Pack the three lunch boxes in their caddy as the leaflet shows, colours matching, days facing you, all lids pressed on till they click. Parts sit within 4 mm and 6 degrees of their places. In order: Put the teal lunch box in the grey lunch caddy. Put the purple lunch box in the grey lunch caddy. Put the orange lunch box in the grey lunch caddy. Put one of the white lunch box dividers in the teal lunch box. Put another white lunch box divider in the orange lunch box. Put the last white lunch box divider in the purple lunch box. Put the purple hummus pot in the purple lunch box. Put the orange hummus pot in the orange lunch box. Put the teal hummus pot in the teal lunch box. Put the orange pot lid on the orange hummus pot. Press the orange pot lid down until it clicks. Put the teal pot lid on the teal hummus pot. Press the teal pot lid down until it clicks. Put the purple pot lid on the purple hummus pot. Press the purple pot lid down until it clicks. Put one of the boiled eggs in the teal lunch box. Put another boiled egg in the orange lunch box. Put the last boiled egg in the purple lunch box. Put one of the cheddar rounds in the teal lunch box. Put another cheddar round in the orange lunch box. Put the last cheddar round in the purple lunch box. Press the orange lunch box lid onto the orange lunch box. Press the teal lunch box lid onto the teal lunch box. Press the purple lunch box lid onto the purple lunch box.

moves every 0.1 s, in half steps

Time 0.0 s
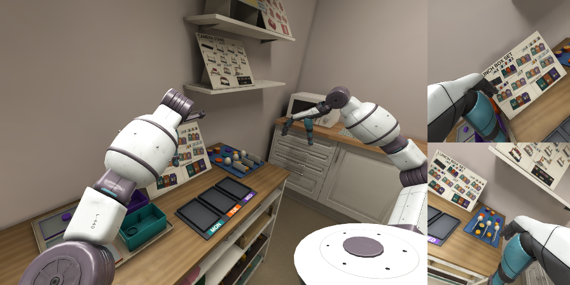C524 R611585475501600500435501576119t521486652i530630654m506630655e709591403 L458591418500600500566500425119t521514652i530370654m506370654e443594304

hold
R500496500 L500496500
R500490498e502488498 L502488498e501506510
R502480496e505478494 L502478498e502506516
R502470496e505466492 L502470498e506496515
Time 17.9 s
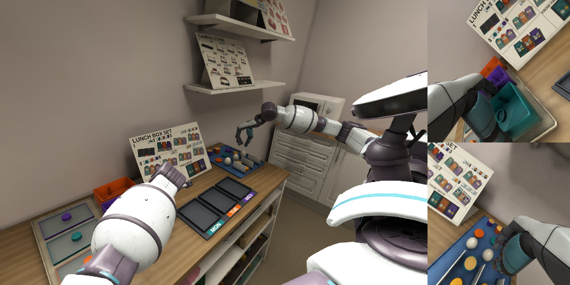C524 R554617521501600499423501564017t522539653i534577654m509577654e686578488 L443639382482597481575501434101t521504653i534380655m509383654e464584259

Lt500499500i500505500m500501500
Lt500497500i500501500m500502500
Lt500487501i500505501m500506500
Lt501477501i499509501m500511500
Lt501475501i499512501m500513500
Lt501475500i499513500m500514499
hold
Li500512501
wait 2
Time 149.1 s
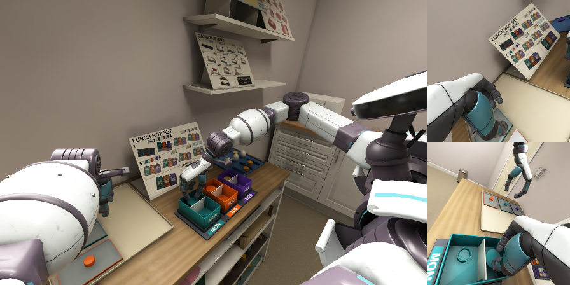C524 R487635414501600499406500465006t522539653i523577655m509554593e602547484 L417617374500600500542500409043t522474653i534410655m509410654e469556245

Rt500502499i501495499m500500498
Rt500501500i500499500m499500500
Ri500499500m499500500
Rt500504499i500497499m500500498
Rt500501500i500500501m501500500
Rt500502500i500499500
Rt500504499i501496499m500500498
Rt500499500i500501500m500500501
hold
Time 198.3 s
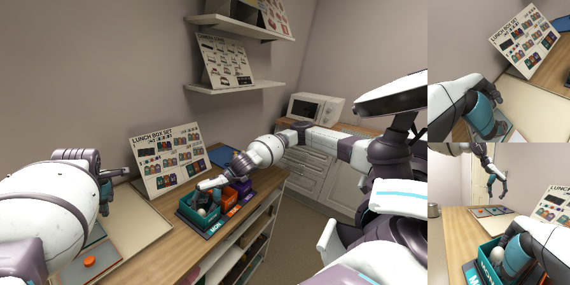C524 R498643399481590460402482506022t522529653i522586654m509556579e623584491 L417617374500600500542500409043t522474653i534410655m509410654e469555245

Ri500501500
Rt500499500i500501500
R500500500i500502500
R500496500t500498500
R500492500i499502500
R500490500i499502500
R500488500i499502500
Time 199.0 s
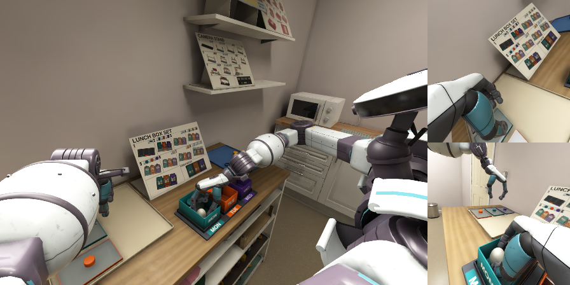C524 R498641399481590460402482506024t521527653i522588654m509556579e623583491 L417617374500600500542500409043t522474653i534410655m509410654e469555245

R500484500
R500478500
R500474500
R500470500
R500476500
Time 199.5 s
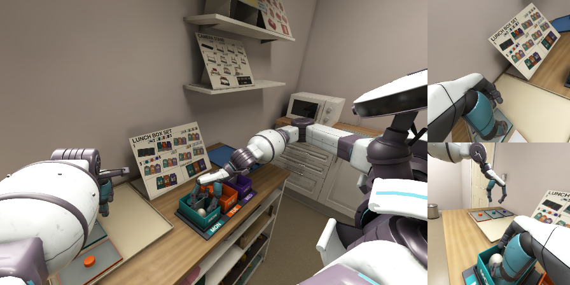C524 R498636399481590460402482506025t521527653i522589654m509556579e623579492 L417617374500600500542500409043t522474653i534410655m509410654e469555245

Rm500499505
Rm500498509
Rm500498509
Rm500500507
R500486500m500501505e500484502
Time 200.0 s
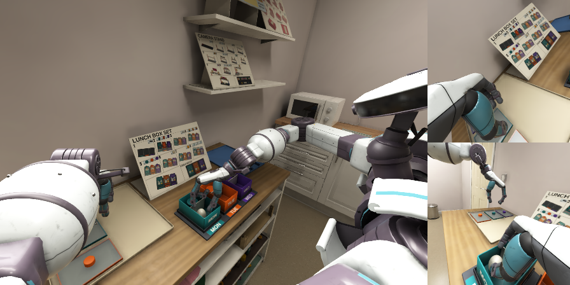C524 R498634399481590460402482506024t521527653i522589654m509554590e623578492 L417617374500600500542500409043t522474653i534410655m509410654e469555245

R500466500i500501500e498468502
R503458508t500496500i500504500
R506464519t500494500i499505500
R516476542t500495500
R525486567
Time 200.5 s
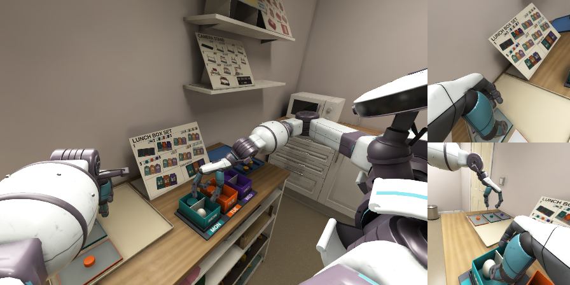C524 R501626405481590460402482506032t521522653i521594654m509554592e627571493 L417618374500600500542500409043t522474653i534410655m509410654e469555245

R535494590e577464510
R541492607
R544490617
R546492617
R544494617
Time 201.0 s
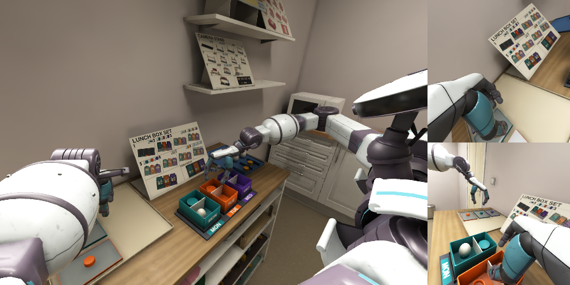C524 R512624434481590460402482506033t521521653i521594654m509554592e651563495 L417617374500600500542500409043t522474653i534410655m509410654e469555245

R544494617500500498500e577498494
R544498617e569508491
R544500617e565518491
R544504617e553518492
R544510615
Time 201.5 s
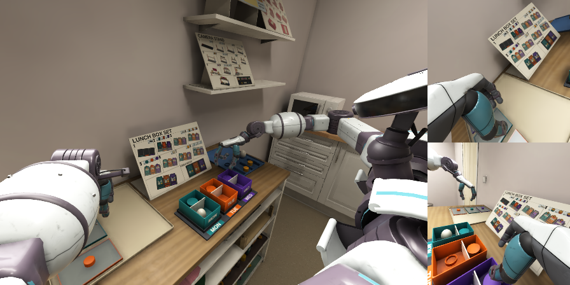C524 R522624462482590459402483506033t521521653i521594654m509554592e669566493 L417618374500600500542500409043t522474653i534410655m509410654e469555245

R542506615500500498500
R544510615e533516491
R544514615e521510494
R544516615
R544522615
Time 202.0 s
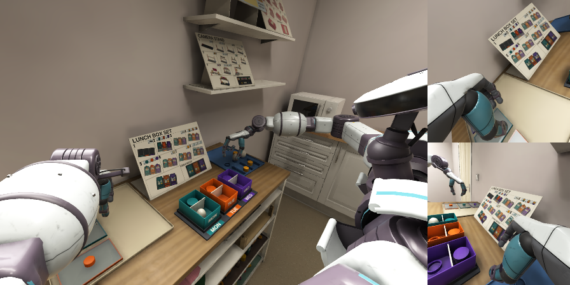C524 R535627496482589459402483506033t521521653i521594654m509554592e677571491 L417618374500600500542500409043t522474653i534410655m509410654e469555245

R542520615e502516498
R541520611e490508503
R539518605
R535516590
R527514571
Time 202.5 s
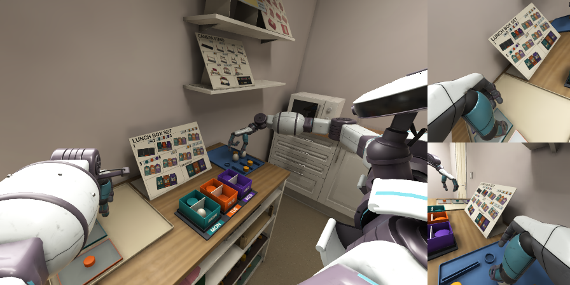C524 R544631524482589459402483506033t521521653i521594654m509554592e676575491 L417617374500600500542500409043t522474653i534410655m509410654e469555245

R519520548
R511526529
R505522513
R502512504
R500502500
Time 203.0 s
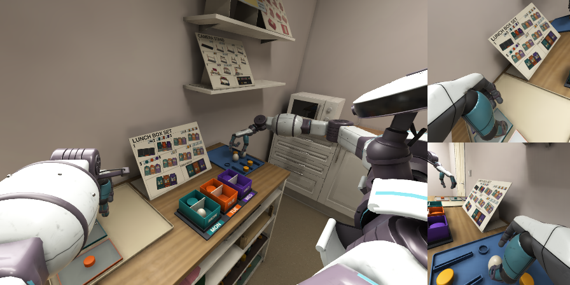C524 R546636529482589459402483506033t521521653i521594654m509554592e673578492 L417617374500600500542500409043t522474653i534410655m509410654e469555245

hold
hold
R500512500e496496502
R500530500502500498500
R500540500
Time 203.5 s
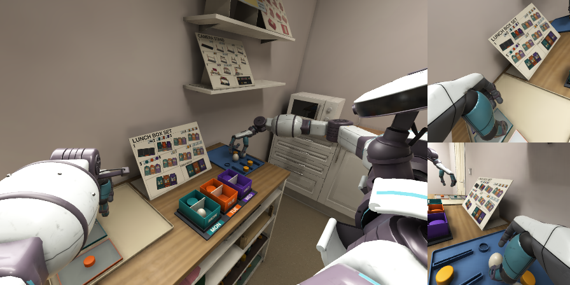C524 R546640529483590460401484505033t521521653i521594654m509554592e673577492 L417617374500600500542500409043t522474653i534410655m509410654e469555245

R500542500
R500528500
hold
hold
R500500498t500504500i500499500
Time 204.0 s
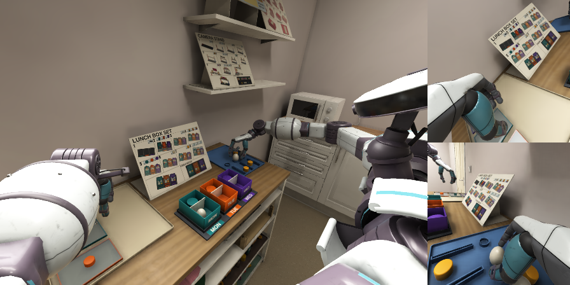C524 R546644529483590460401484505033t521521653i521594654m509554592e672580491 L417617374500600500542500409043t522474653i534410655m509410654e469555245

Rt500507500i501495500
Rt500510500i501492501
Rt500511500i501490501
Rt500504500i500495500
Rt500500499i500497499
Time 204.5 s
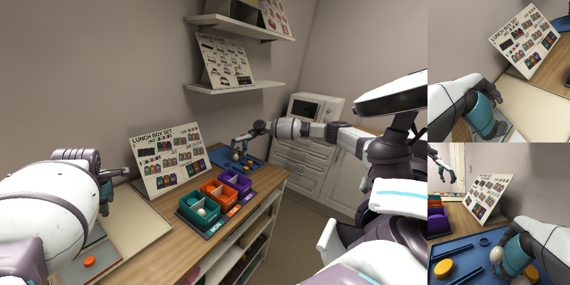C524 R547645529483590460401484505020t521530654i522587656m509554592e672580491 L417617374500600500542500409043t522474653i534410655m509410654e469555245

Rt500504498i501494498m500500499
Rt501508498i502491498m500499496
Rt501509498
Ri501492499m500500496
Rm500500496
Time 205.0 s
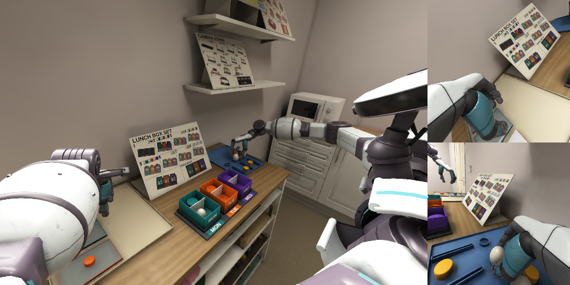C524 R547645529483590460401484505019t521530653i523586655m509554587e672580491 L417617374500600500542500409043t522474653i534410655m509410654e469555245

Rt501508499m500500496
Rm500500496
R500494500
R498476500m500500496
R498460496
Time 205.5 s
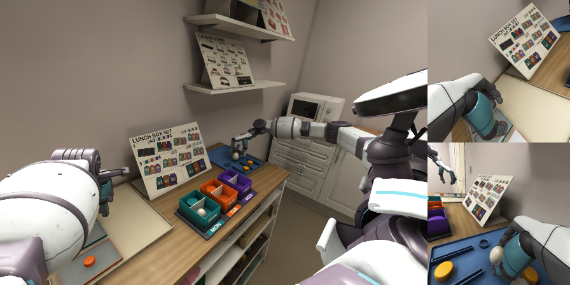C524 R546641529483590460401484505019t521530653i523586655m509554581e673579491 L417617374500600500542500409043t522474653i534410655m509410654e469555245

R494458481
R490466463m500501498e514478499
R483470434e520478498
R475468409e531480493
R471468392e529482493
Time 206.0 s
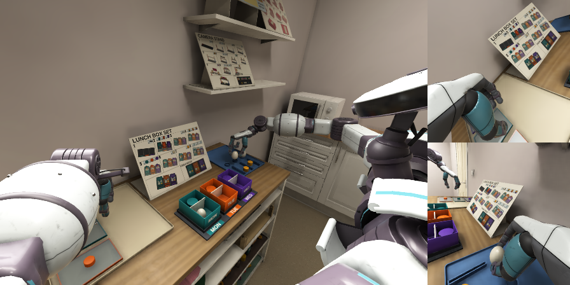C524 R543634516483590460401484506020t521530653i523585655m509555579e678574491 L417618374500600500542500409043t522474653i534410655m509410654e469555245

R468466386e519482496
R466468382e512482497
R468470384e508478499
R468474384
R468478382
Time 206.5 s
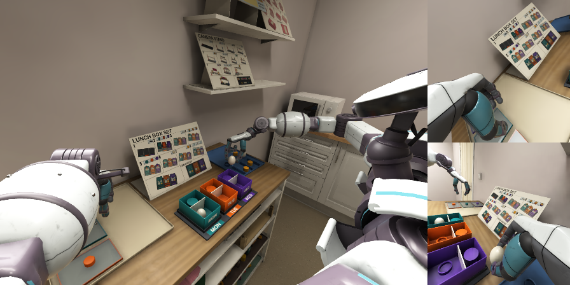C524 R535626485483590461401484506020t521530653i523585655m509555579e680569490 L417618374500600500542500409043t522474653i534410655m509410654e469555245

R466480380500500500500
R466484380e475478507
R466490380e465480508
R466492380e459482510
R468496380e449482511
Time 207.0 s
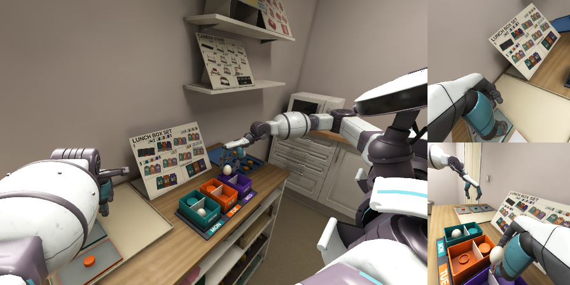C524 R525622449483591461401485506020t521530653i523585655m509555579e672564492 L417617374500600500542500409043t522474653i534410655m509410654e469554245

R470500382e439484510
R471498394e441492510
R475498409e441498506
R483510430e453506505
R487516452
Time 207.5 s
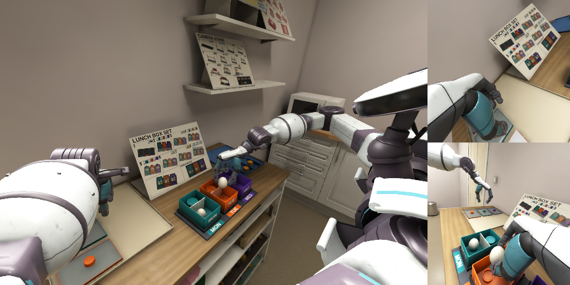C524 R520622426483591462401484506020t521530653i523586655m509555579e657562494 L417617374500600500542500409043t522474653i534410655m509410654e469555245

R495542473
R497552490
R500556498
R500548500
R500528500
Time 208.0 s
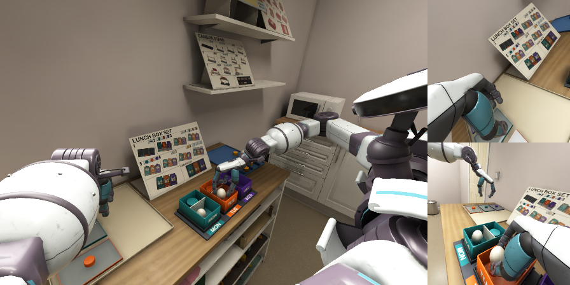C524 R519635423483591461401484506020t521530653i523585655m509555579e654570495 L417617374500600500542500409043t522474653i534410655m509410654e469555245

hold
hold
hold
R500514500e494500499
R500528500
R502532500
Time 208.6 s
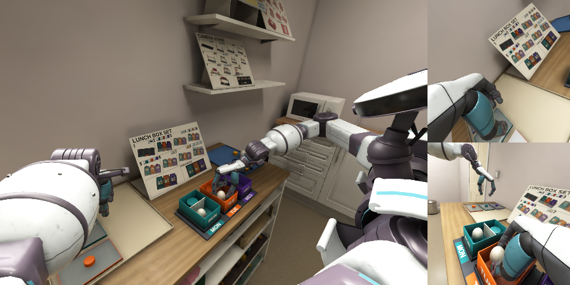C524 R519638423483591461401484506020t521530653i523585655m509555579e653571495 L417617374500600500542500409043t522474653i534410655m509410654e469555245

R502528500
R500518500
Rt502508498m500501500
hold
hold
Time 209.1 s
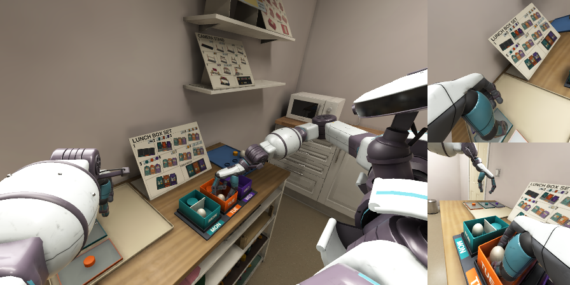C524 R519643423483591461401484506020t522530653i523586655m509556579e653574494 L417617374500600500542500409043t522474653i534410655m509410654e469555245

Rt500504499i500496499
Rt499500500i500499500m500499500
Rt500499500i500501500
hold
Rt500499500i500501500
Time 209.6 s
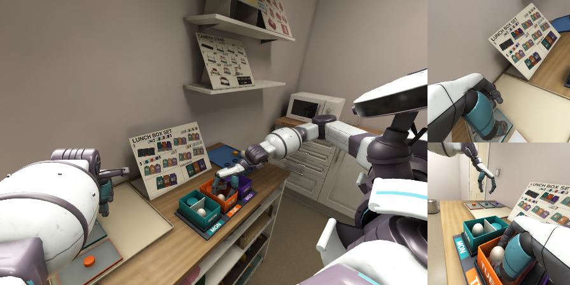C524 R519643423483591461401484506021t521529653i523586655m509555579e653574494 L417617374500600500542500409043t522474653i534410655m509410654e469555245

Rt500498500i500502500
Rt501497500i500503500
Rt501497500
Ri499504500
hold
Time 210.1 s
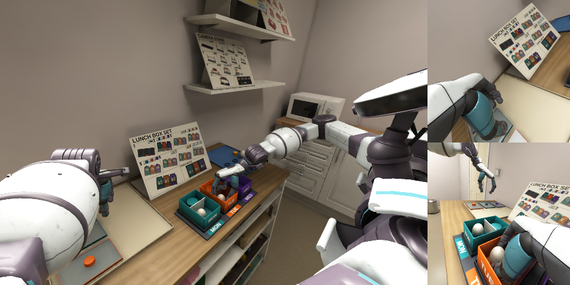C524 R519643423483591461401484506022t521528653i523587655m509555579e653574494 L417617374500600500542500409043t522474653i534410655m509410654e469555245

Rt501497501i499505500
R500496500
R500494500t501496500
R500490500t502497500i500506500
R500490500t502497500i499506500
